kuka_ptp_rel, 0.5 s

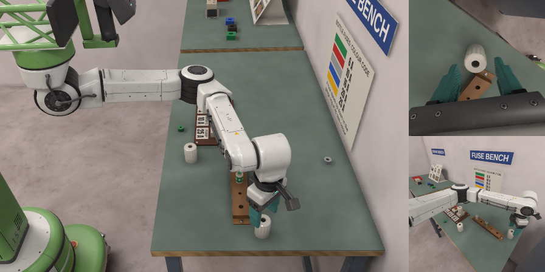R joints -16 83 88 95 97 93 -30, 859 -237 86, -1 1 -100, -75 -66 0, 57. Torso joints 394. Base. Camera 722 -827 871, -1 76 -65, 100 -2 -4

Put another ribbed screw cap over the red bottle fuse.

PTP_REL {A1 0.01, A2 -1.09, A3 1.06, A4 -0.38, A5 1.21, A6 -1.06, A7 0.23}
